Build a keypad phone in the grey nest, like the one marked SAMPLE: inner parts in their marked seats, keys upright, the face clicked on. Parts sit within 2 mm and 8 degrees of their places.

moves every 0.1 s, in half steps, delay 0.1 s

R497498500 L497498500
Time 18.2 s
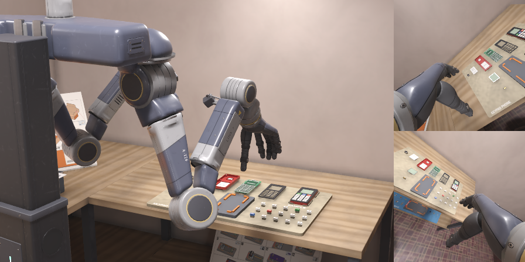C516 R536629620500600499555500583096t515488623i521606624m504606625r487607622l472604602e495635554 L476626707500600500444500417096t515512623i521394624m504394625r487393622l472396602e414632662

Rm500498500
Ri498500500m500481499r500489501l500498501
Ri496500500m500456485r500458494l502476507
Ri495500500m502444462r502436467l506446496
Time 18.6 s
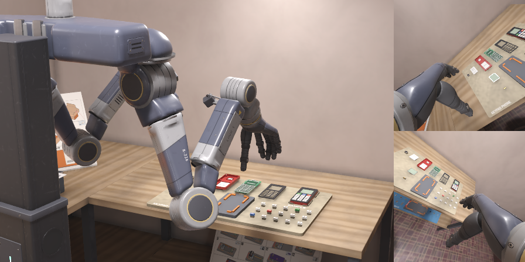C516 R536629620500600499555501583092t515488623i519606624m504585623r487592623l472598605e495635554 L476626707500600500444500417096t515512623i521394624m504394625r487393622l472396602e414632662

Rm502457456r503448447l507438468
Ri498500500m502481468r502475456l504461454
Rl502488462
Rm500499494
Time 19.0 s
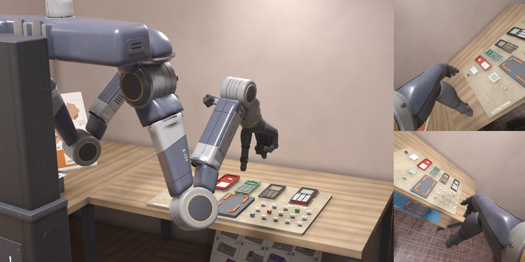C516 R536629620500600499555501583071t515488623i516605624m506544579r490540571l478539565e495635554 L476626707500600500444500417096t515512623i521394624m504394625r487393622l472396602e414632662

Rt500501500i499499500m500500495r500501495l501500494
R494498503500496500500t500509501i499491501 L494500500
R488498508500492500500t500512501i500489501 L490498501501500499500
R480496516500484500500t500514500i500485497 L486496502
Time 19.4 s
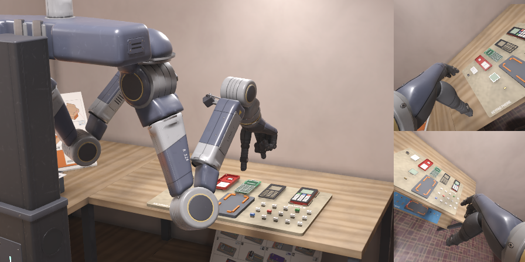C516 R535629621500600499553501585060t515495624i515597625m506544574r490540567l479539560e496635554 L476626707500600500444500417096t515512623i521394624m504394625r487393622l472396602e414632662

R468492527500476500500t500512494i500487491 L482494504501500499500
R462492536500470500500t500509494i500492493 L476492506503500497500
R459492541501466499500t500505494i500497495 L469490508504500496500
R458492543501464499500t500502496i500501500 L462490509506500497500
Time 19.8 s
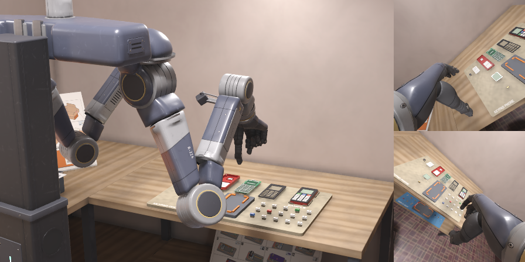C516 R528628628501600499533501594040t515508618i515584617m506544574r490540567l479539559e501633555 L471624709502600503444503417096t515512623i521394624m504394625r487393622l472396602e411633662

R456490541500464500500i500500499 L456488512506500497500
R456490541501464501500t498501498 L453486514504500496500
R456490541501464501500t500500499e542480515 L450486514504500496500
R458492540500464500500t500500499 L452486513507500496500
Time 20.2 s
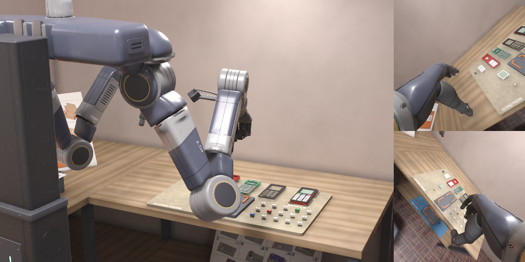C516 R519626638500600499506501600039t514510616i515584617m506544574r490540567l479539559e510629559 L461622712505600507444508418096t515512623i521394624m504394625r487393622l472396602e407635661

R458492540500464500500 L452486513507500496500
R458490543501464501500 L452486513507500496500
R458490543501464501500 L452486513506500497500
R458492540500466500500 L451486516504500496500
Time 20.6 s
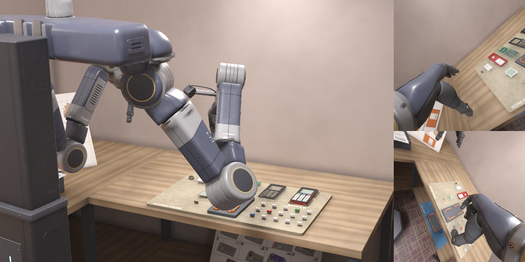C516 R510624647500600499478501598039t515510615i515584616m506544574r490540567l479539559e519624566 L451619715508599512444514418096t515512623i521394624m504394625r487393622l472396602e403637660

R458492540501466499500 L453486514506500495500
R459490541503464500500 L452486513507500496500
R458490540501464501500 L452486513507500496500
R458492540501464501500 L452486513504500496500
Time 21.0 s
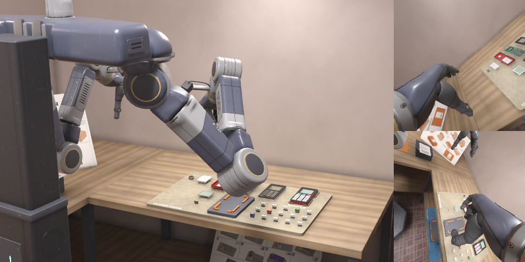C516 R501623657500600499452501588039t515510615i515584616m506544574r490540567l479539559e525620577 L441616719511598517445520419096t515512623i521394624m504394625r487393622l472396602e399638660

R458492543500464500500e525472553 L454486513504500496500
R459492541500466500500 L460488510506500497500
R458492540501466501500 L467492509504500499500
R461492537501466501500 L476492506503500497500
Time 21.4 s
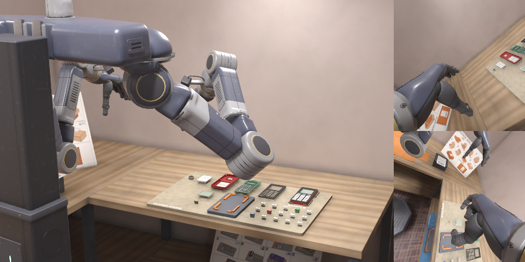C516 R492621666500600499430501572039t515510615i515584616m506544574r490540567l479539559e529614589 L433614722513597520445524420096t515512623i521394624m504394625r487393622l472396602e397638660

R465492533501470499500 L482492504503498497500
R472494526501478499500 L487496501
R483496516501486501500 L489498500
R491498505 L493498498
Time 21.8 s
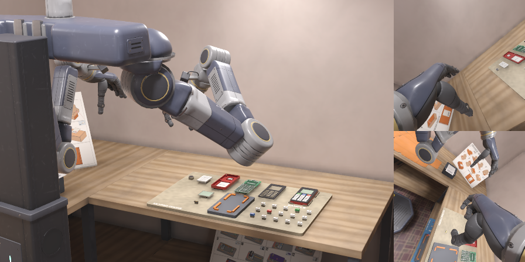C516 R486620673500600500419501558039t515510615i515584616m506544574r490540567l479539559e530610599 L430613723514597521446526420096t515512623i521394624m504394625r487393622l472396602e396638660

R497498500500498500500
L499498499
hold
hold
hold
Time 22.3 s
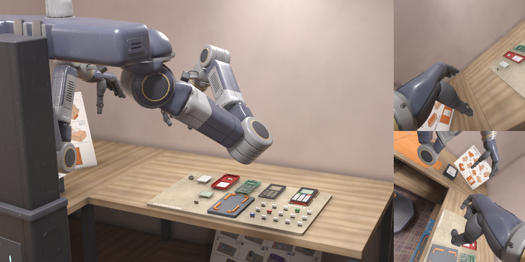C516 R486620673500600500418501557039t515510615i515584616m506544574r490540567l479539559e530609599 L429613723514597521446526420096t515512623i521394624m504394625r487393622l472396602e396638660

hold
R499498496 L499498496
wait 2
R497500497
B503497502
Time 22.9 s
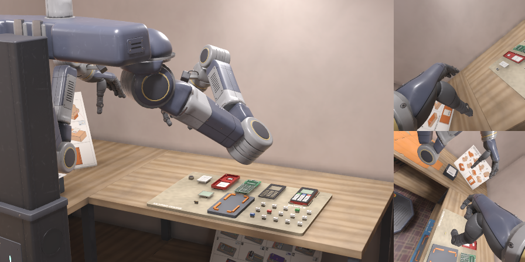C516 R486620672500600500418501557039t515510615i515584616m506544574r490540567l479539559e530610599 L429612723514597521446526420096t515512623i521394624m504394625r487393622l472396602e396638660

B511489506
B522479511
B531471516
L514500501 B538464520
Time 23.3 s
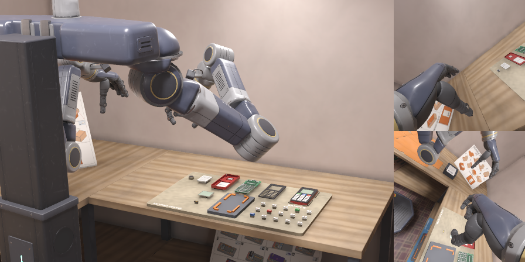C516 R494619677501600500416501555039t515510615i515584616m506544574r490540567l479539559e541610605 L435612725514597522449526418096t515512623i521394624m504394625r487393622l472396602e406638662

B542461522
B542461522
B538465520
B531470517
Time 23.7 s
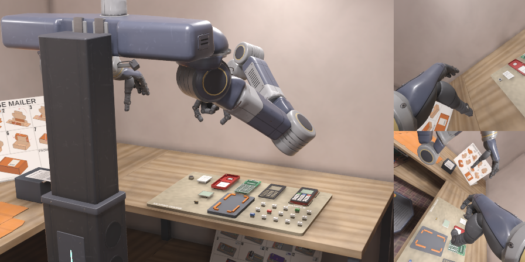C516 R514620688500600499413500549039t515510615i515584616m506544574r490540567l479539559e564610619 L453612733512597523454525415096t515512623i521394624m504394625r487393622l472396602e425638667

B522478512
B512488506
hold
hold
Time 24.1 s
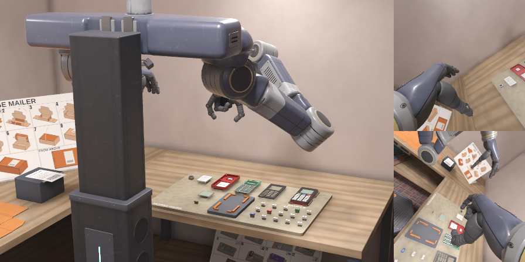C516 R520620692500600500412500547039t515510615i515584616m506544574r490540567l479539559e572610624 L458612735511597523456526414096t515512623i521394624m504394625r487393622l472396602e432638669

hold
hold
hold
hold
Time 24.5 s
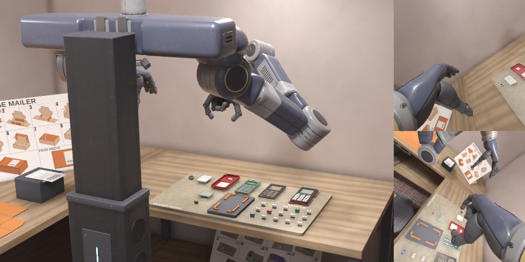C516 R519620692500600500412501547039t515510615i515584616m506544574r490540567l479539559e571610624 L457612735512597523456526414096t515512623i521394624m504394625r487393622l472396602e432638669

hold
hold
hold
hold
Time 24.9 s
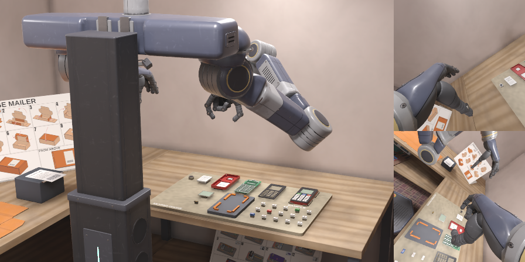C516 R519620692500600500412501547039t515510615i515584616m506544574r490540567l479539559e572610624 L457612735512597523456526414096t515512623i521394624m504394625r487393622l472396602e432638669

R499502498 L500502500
R500512500e498512501 L502510499e501512502
R499524498e501524502 L500524497e501526502
R499534498e501536502 L498536497e501536502
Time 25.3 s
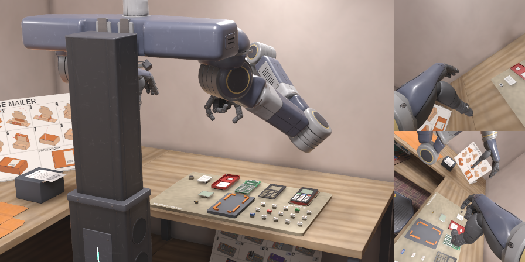C516 R519623692500600500412501547039t515510615i515584616m506544574r490540567l479539559e571612624 L457615735512597523456526414096t515512623i521394624m504394625r487393622l472396602e432641669

R499544498e499544498 L499544498e499542496
R499550498e498548497 L499550498e496544491
R500548497e498546497 L499548498e497544492
R500542497e500542500 L498542497e499542498
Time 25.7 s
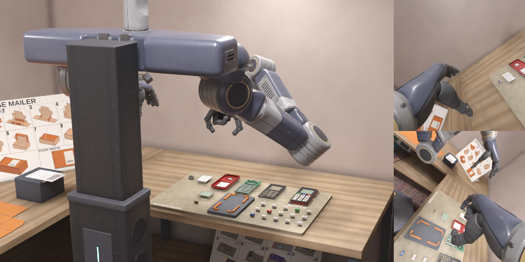C516 R519634692500600500412500547039t515510615i515584616m506544574r490540567l479539559e571623624 L457626735512597523456526414096t515512623i521394624m504394625r487393622l472396602e431651667

R499538498e501540502 L499538498e501540502
R499538498e501540502 L499538498e501540502
R499540498e500540500 L499540498e501540502
R498540497e500540500 L499538498e501540502
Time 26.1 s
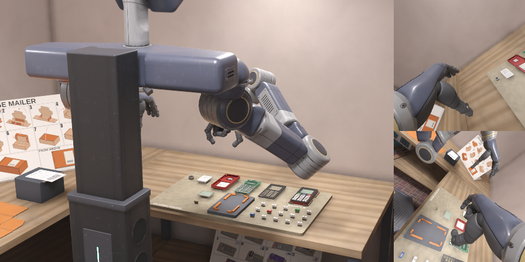C516 R519643692500600500412501547039t515510615i515584616m506544574r490540567l479539559e571632623 L457635735512597523456526414096t515512623i521394624m504394625r487393622l472396602e431660667

R498536497e498540501 L499538498e501538502
R499536498e500538503 L499536498e501538504
R499540498e501540502 L499540498e500540500
R499540498e500540500 L499540498e500540500
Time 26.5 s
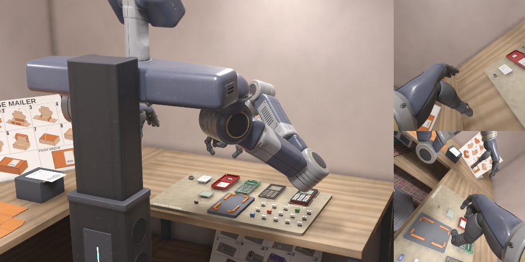C516 R519651692500600500412501547039t515510615i515584616m506544574r490540567l479539559e571640624 L457644735512597523456526414096t515512623i521394624m504394625r487393622l472396602e431669667

R500536497e501538502 L500538497e501540502
R500532497e502536503 L499532498e503538510
R499524498e502530506 L499522498e505532516
L499510498e504516512
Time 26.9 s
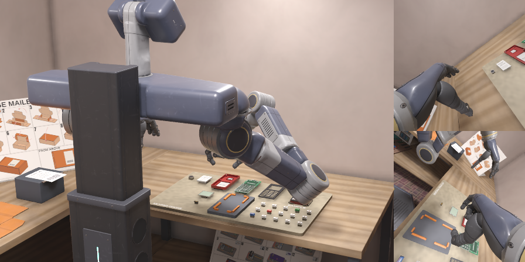C516 R519659692500600500412501547039t515510615i515584616m506544574r490540567l479539559e571648624 L457651735512597523456526414096t515512623i521394624m504394625r487393622l472396602e432677669

R499502498
hold
hold
hold
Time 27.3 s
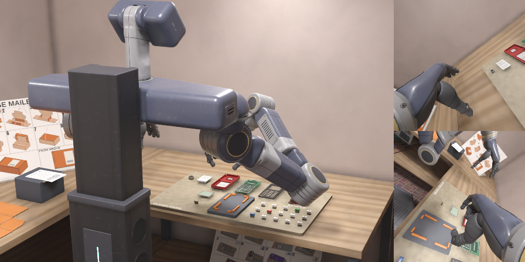C516 R519659692500600500412501547039t515510615i515584616m506544574r490540567l479539559e571649624 L457651735512597523456526414096t515512623i521394624m504394625r487393622l472396602e432677670

R500504507
R500510517
R501518532
R503526548
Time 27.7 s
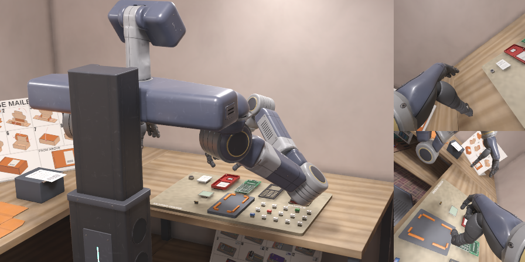C516 R520661696500600499412501547039t515510615i515584616m506544574r490540567l479539559e571649626 L457651735512597523456526414096t515512623i521394624m504394625r487393622l472396602e432677669

R503536568
R505542581
R506546585
R506546585
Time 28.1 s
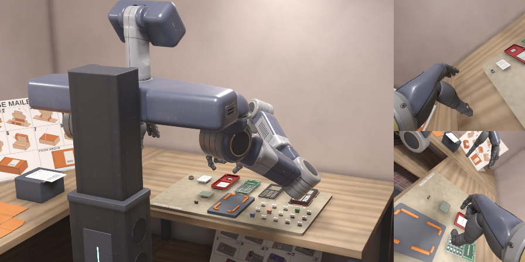C516 R521670713500600499412501547039t515510615i515584616m506544574r490540567l479539559e566647636 L457651735512597523456526414096t515512623i521394624m504394625r487393622l472396602e432677669

R506544582e474478549
R506540575
R503530555
R501520534
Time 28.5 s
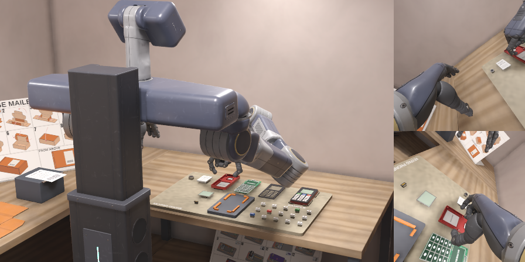C516 R522679729500600499412501547039t515510615i515584616m506544574r490540567l479539559e560642646 L457652735512597523456526414096t515512623i521394624m504394625r487393622l472396602e432677669

R503512518
R502508506503500500500
hold
R499500498
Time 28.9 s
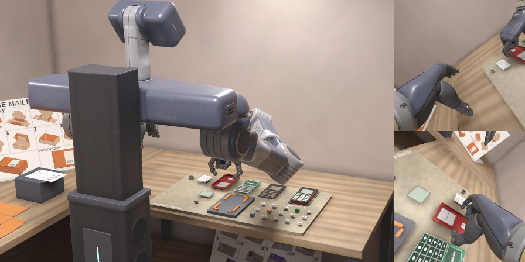C516 R522681732500600500412500547039t515510615i515584616m506544574r490540567l479539559e558642648 L457651735512597523456526414096t515512623i521394624m504394625r487393622l472396602e432677669

hold
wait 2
R500510497
R500520497
R499522498
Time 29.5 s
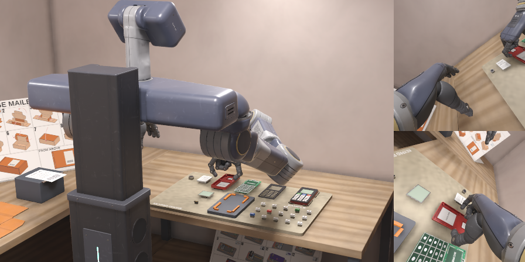C516 R522684732500600500412500547039t515510615i515584616m506544574r490540567l479539559e558643647 L457651735512597523456526414096t515512623i521394624m504394625r487393622l472396602e432677669

R500518500
R500514497
R500508497
hold
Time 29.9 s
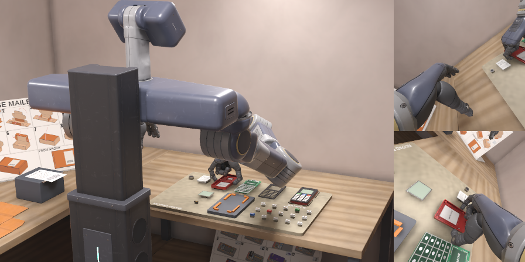C516 R522687732500600500412500547039t515510615i515584616m506544574r490540567l479539559e557644647 L457651735512597523456526414096t515512623i521394624m504394625r487393622l472396602e432677669

hold
Rt500503497i500496494
Rt500505493i500495493
Rt501505493i501496493
Rt500502499i500500501
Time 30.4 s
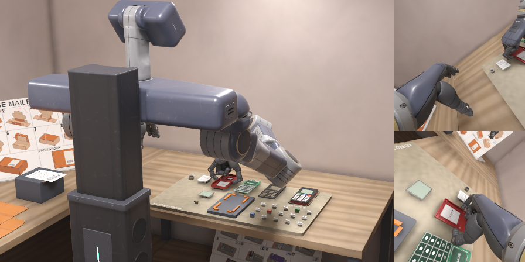C516 R522687732500600500412500547034t515513610i515581610m506544574r490540567l479539559e557644647 L457651735512597523456526414096t515512623i521394624m504394625r487393622l472396602e432677669

Rt500501504i501496502m500500498r500500498l500500499
Rt499502504i500494502m500500497r500500497l500500497
Rt500503501i501494498m500500497l501500497
Rt500505499m500500497r500500497
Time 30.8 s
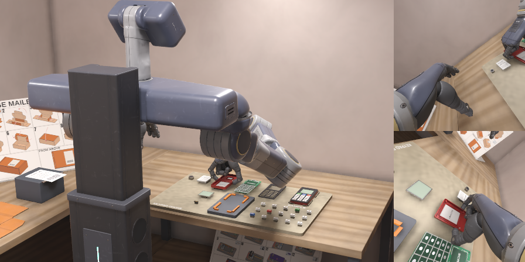C516 R522687732500600500412500547034t515512613i515579612m506544572r490540564l479539557e557644647 L457651735512597523456526414096t515512623i521394624m504394625r487393622l472396602e432677669

Rm500500497r500500497l501501497
Ri500497499m500500497
Rm500500497r500500497
Rm500500497r500500497l500501498
R499494498
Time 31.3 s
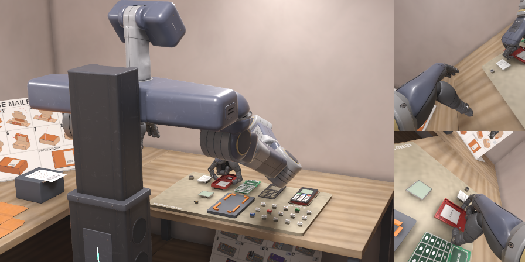C516 R522687732500600500412500547034t515513612i515580611m506544568r490540561l479540554e557644647 L457651735512597523456526414096t515512623i521394624m504394625r487393622l472396602e432677669

R500488497t501504499m500501497r500501498
R499476496
R500468490
R502472469
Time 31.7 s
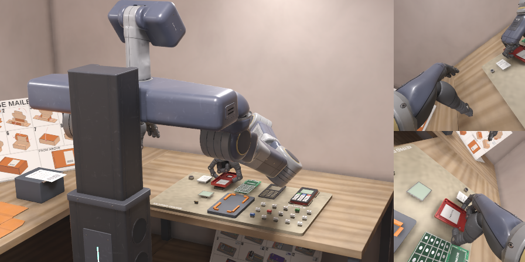C516 R522683732500600500412500547034t515513612i515580611m506545564r490541559l479541553e558643647 L457651735512597523456526414096t515512623i521394624m504394625r487393622l472396602e432677669

R502480446r500501499l500501499e530514460
R502490426
R502496416
R505498412
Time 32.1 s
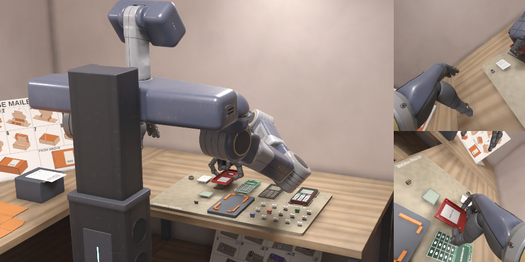C516 R523680719500600501412500547034t515513612i515580611m506545564r490542558l478542552e565649635 L457651735512597523456526414096t515512623i521394624m504394625r487393622l472396602e432677669

R506498414
R503500413500500497500
R501500414502500496500e508530430
R502500422502500496500
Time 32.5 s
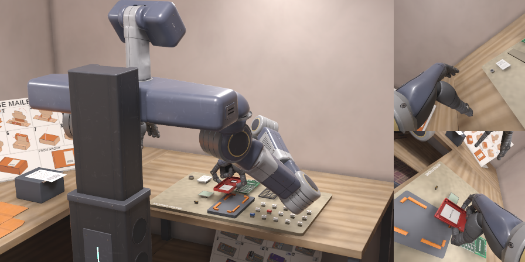C516 R524680700501600502412500547034t515513612i515580611m506545564r490542558l478542552e567657619 L457651735512597523456526414096t515512623i521394624m504394625r487393622l472396602e432677669

R503500430502500496500
R502504446
R500508460500500497500 L499500498
R501510477
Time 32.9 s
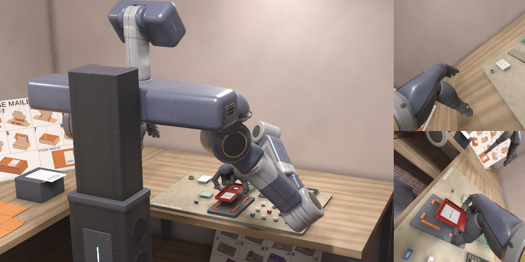C516 R525681687504600504412501548034t515513612i515580611m506545564r490542558l478542552e565663608 L457651735512597523456526414096t515512623i521394624m504394625r487393622l472396602e432677669

R500508490
hold
R499502498
hold
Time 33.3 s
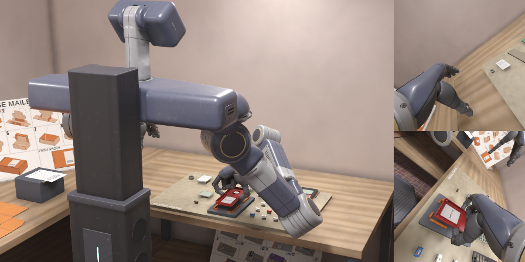C516 R525682685504600504412502548034t515513612i515580611m506545564r490542558l478542552e564663606 L457652735512597523456526414096t515512623i521394624m504394625r487393622l472396602e432677669

hold
hold
R500506500500498497500
R502514499
R502516499
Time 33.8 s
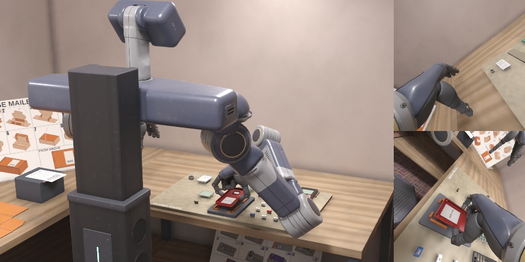C516 R525684685506600504412503547034t515513612i515580611m506545564r490542558l478542552e564664606 L457652735512597523456526414096t515512623i521394624m504394625r487393622l472396602e432677669

R500510500
R497506500
R496502498501500502500
R498500497502500503500
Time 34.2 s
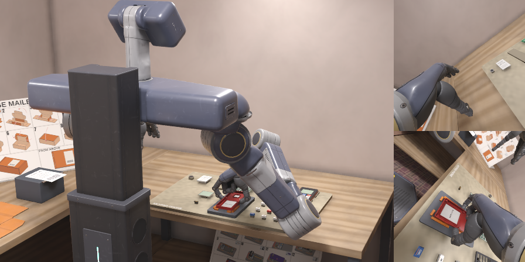C516 R525686685505600504412503547034t515513612i515580611m506545564r490542558l478542552e563665605 L457652735512597523456526414096t515512623i521394624m504394625r487393622l472396602e432677669

R498500497502500503500
R498502497500500503500
R500502497497498502500t499503500i500497500
R500498497t500501500i500499500
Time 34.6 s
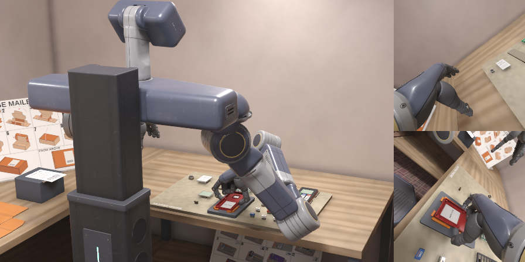C516 R525686684503600504412501547034t515513612i515580611m506545564r490542558l478542552e562665605 L457652735512597523456526414096t515512623i521394624m504394625r487393622l472396602e432677669

R499494498500500500500t500499501i500501501
Rt500498503i500502503
Rt500497504i500502504
Rt500498503
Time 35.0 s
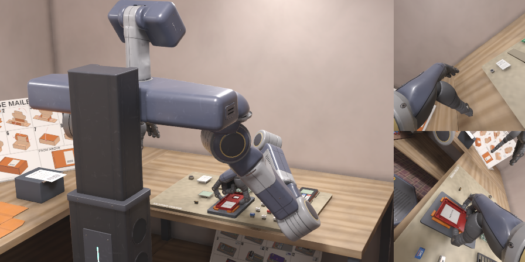C516 R525686684503600503411501546037t515511614i515582613m506545564r490542558l478542552e563665605 L457652735512597523456526414096t515512623i521394624m504394625r487393622l472396602e432677669

Rt499499501i500501502m500500502r500500501l500499501
R500500500t499499501
R500492500
R500482503t500499501
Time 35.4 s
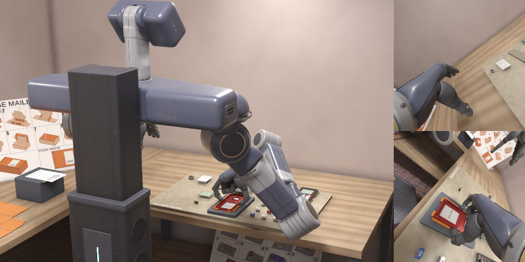C516 R525685684503600503411501546038t515511616i515583616m506545566r490542559l478541553e563665605 L457652735512597523456526414096t515512623i521394624m504394625r487393622l472396602e432677669

R489474523t501499500m500499503r500500502l500500502
R480472547498500501500t501502495i501496494m500499508r500499507l501498507
R472482573t501505492i501495493e513462578
R465494591498500501500i501496493e503460588
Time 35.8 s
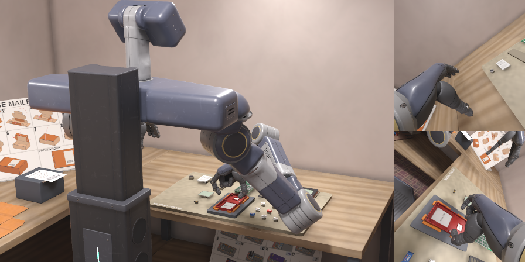C516 R522680692502600503411501546036t515511614i516581613m506544571r490541563l479539557e566659617 L457651735512597523456526414096t515512623i521394624m504394625r487393622l472396602e432677669

R461500599t500504495i500497497e489462593
R461500599501500502500t500499501i499500500e479462590
R461500599500500503500t500503500i500497499m500500499r500500499l500501499
R463500597t500502498i500499499m500500501r500499500l500501500
